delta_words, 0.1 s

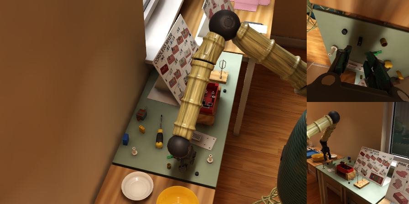R 93 1312 865, 16 90 40, -93 1 36, 45. Base. Camera 1393, -3 74 67, 100 4 0

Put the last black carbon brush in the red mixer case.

R down 4 ccw 1
